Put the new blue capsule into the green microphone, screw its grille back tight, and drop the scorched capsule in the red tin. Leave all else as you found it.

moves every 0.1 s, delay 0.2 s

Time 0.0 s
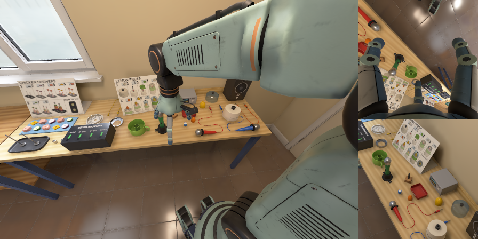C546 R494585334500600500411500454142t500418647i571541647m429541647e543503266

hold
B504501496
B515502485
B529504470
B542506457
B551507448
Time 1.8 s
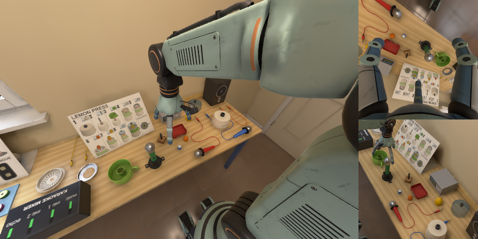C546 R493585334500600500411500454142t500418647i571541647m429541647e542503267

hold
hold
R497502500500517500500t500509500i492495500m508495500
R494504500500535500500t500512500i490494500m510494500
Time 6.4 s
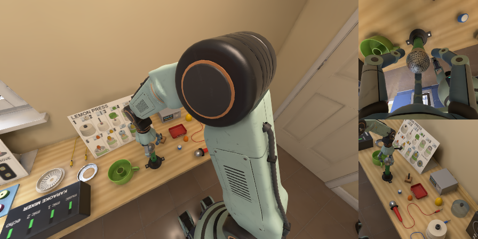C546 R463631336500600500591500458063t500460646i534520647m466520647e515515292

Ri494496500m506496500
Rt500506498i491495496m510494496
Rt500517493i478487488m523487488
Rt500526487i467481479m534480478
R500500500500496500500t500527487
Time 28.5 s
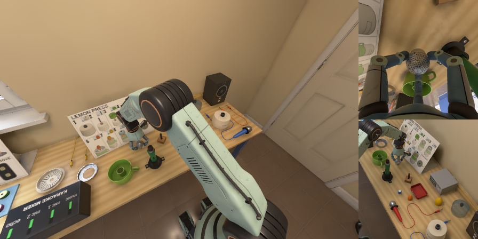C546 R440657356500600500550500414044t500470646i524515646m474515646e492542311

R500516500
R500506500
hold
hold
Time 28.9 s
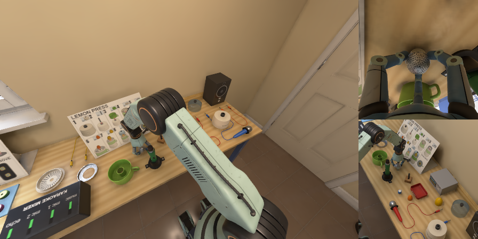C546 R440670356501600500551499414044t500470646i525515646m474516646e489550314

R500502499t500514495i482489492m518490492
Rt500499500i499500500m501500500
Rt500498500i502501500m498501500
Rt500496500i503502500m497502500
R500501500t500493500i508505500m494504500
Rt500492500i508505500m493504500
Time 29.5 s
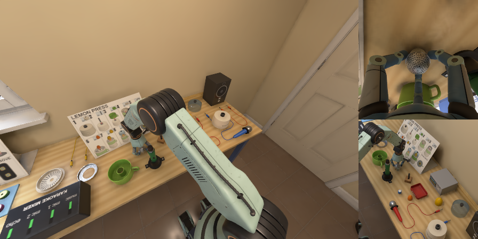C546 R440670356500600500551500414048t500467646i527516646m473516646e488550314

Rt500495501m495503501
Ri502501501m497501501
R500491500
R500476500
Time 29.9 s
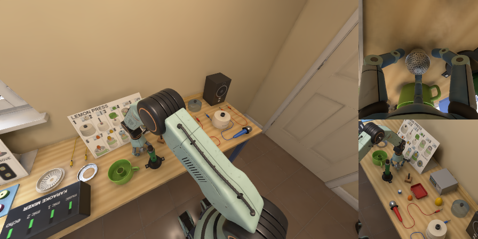C546 R440670356500600500551500414064t500460646i535520646m466520646e488550314

R500461500
R500451500
R500447500500501500500t500511500i495497499m510494500
R500445501
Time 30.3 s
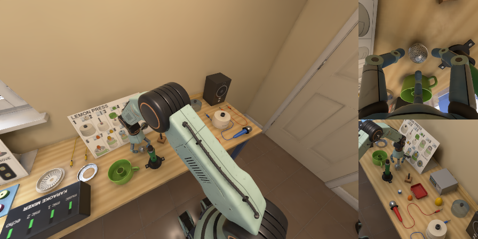C546 R440658356500600500551500414064t500460647i535520647m465520647e491544312

R502445499t500506500i495497500m505497500
R506446495t500503500i496497500m503498500
R514453488t500502500i496498500
R525462479i499499499m502499499
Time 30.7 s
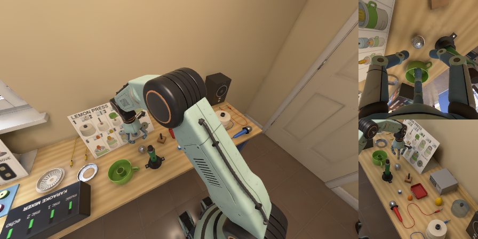C546 R441634356500600501550501414048t500469647i530517647m473515647e498532306

R534475471t500506498i494497498m507496498
R540488467t500500499i498499500m501500500
R537504469t500499500
R528522476499499499500
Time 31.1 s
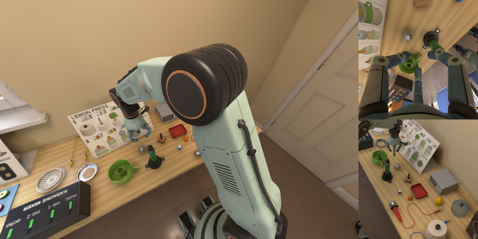C546 R453619345500600501550501414039t500473646i526515646m477513646e509519296

R517530486
R506526495
R501518499
hold
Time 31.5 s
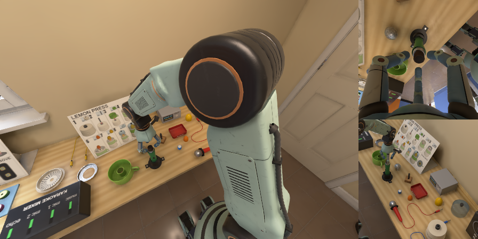C546 R463627337500600500551500414042t500471646i526515646m476514647e516514291

hold
R500500500
hold
Rt500511500i490494500m510494500
R500500499
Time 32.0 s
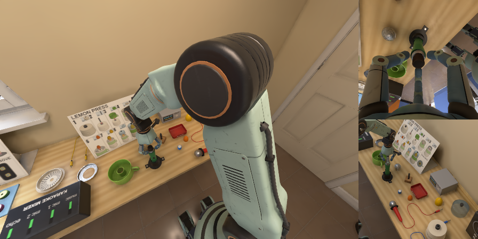C546 R463632336500600500551500414042t500471646i526515646m476515647e514515292

Rt500512500i489494500m511493500
Rt500503499i495497498m505497498
Rt500511494i485492491m515491491
Rt500520488i475486482m526485481
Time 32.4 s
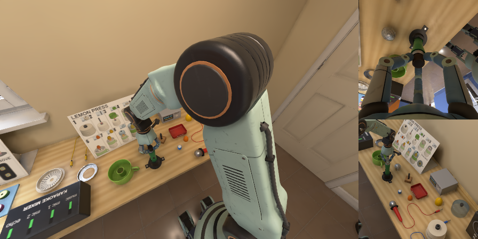C546 R463632336500600500551500414025t500480647i518510647m483510647e514515292

Rt500525485i470483478m530483477
hold
R500494500t500524486i470483478m530483477
R500483500t500524486m531483477
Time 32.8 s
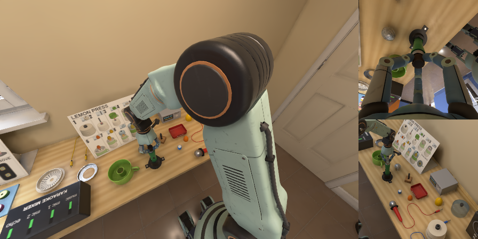C546 R463632336500600500551500414020t500482645i516509646m485509646e514515292

R510479500500502500500t500525486i469482477m531482476
R528483501500506500500t500525485i469482476m532482475
R542492502500509500500
R550502502500512500500
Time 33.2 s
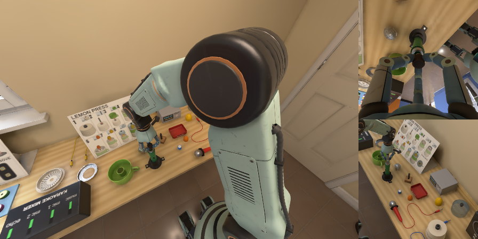C546 R465626336500600500550500413020t500482645i516509645m485509646e518513290

R547516501500512500500
R540530501500510499500
R528542501500507499500
R514550501500504500500
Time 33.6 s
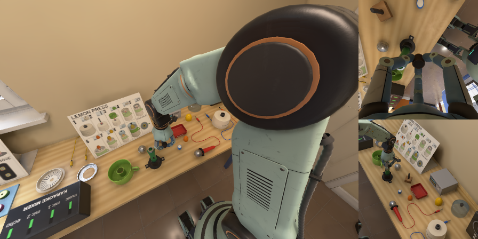C546 R482625336499600500537500407020t500482645i516509645m485509646e527509285

R504553500
R501554499
R500551499501498500500
R500545499
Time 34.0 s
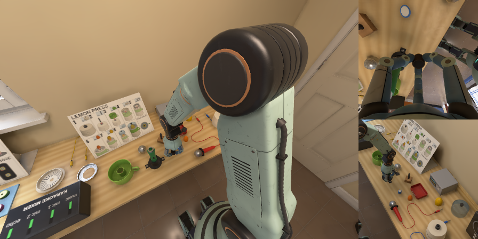C546 R492648337500600499528500404020t500482645i516509645m485509646e521515296

R500535499500498500500
R500523500
R500513500
hold
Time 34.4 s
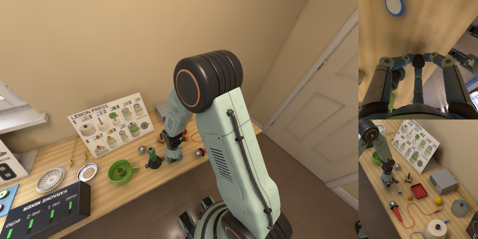C546 R493668336500600499531499405020t500482645i516509645m485509646e513526309

hold
hold
hold
Rt500513494i483490490m518490490
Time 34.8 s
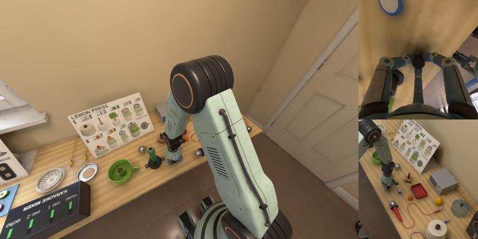C546 R493671336500600500531500405020t500482645i516509645m485509646e511528311

Rt500501500i499500500m501500500
Rt500498500i502501500m498501500
Rt500496500i503502500m497502500
Rt500492500i506504500m492504500
Rt500490500i508504500m491505500
Rt500494500i505503500m494503500
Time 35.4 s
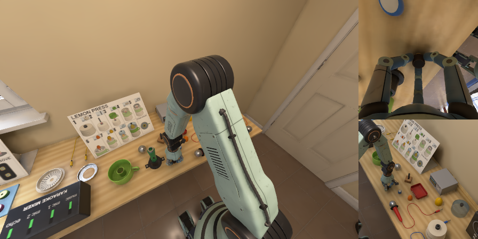C546 R493671336500600500531500405025t500480646i518511646m483510646e511528311

Rt500497500
R500493500
R500479500500501500500t500500501i500500501
R502468504500503500500
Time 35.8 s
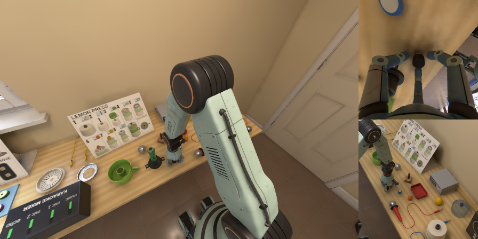C546 R492671336500600500531500405042t500471646i525514646m475514646e511528311

R505462512500506500500
R510470524500509499500
R515487536500512499500
R517501541500513500500
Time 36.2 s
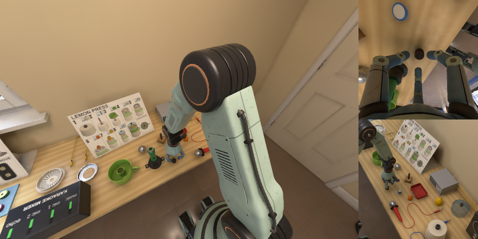C546 R493658339500600500527500404042t500471647i525515647m475514646e517520304

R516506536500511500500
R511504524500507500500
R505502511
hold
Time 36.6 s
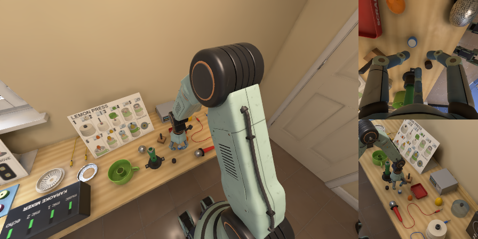C546 R500656354500600500509500400042t500471647i525515647m475514646e521522309

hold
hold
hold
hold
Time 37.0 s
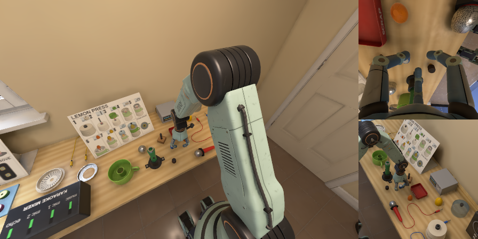C546 R502657357500600500507500400042t500471647i525515647m475514646e521524311

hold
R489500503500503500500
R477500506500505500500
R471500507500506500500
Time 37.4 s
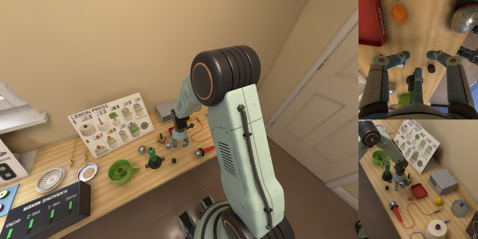C546 R502657357500600500507500400042t500471647i525515647m475514646e521524311

R471500507500505500500
R477500506
R483500505500500500500
hold
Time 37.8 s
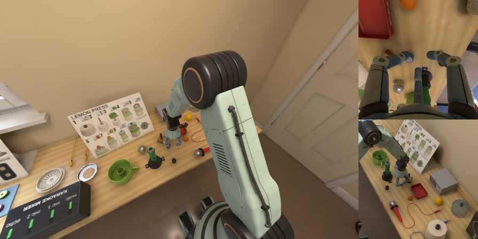C546 R491656360500600500499500400042t500471647i525515647m475514646e516527312

R498500501
R500500500
hold
R499501500500501500500
R493507501500508500500
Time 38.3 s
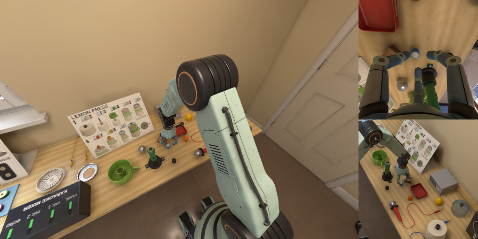C546 R486656362500600500499500400042t500471647i525515647m475514646e514528313

R487515502500517500500
R490523502500522500500
R496528501500522500500
R500524500501515501500
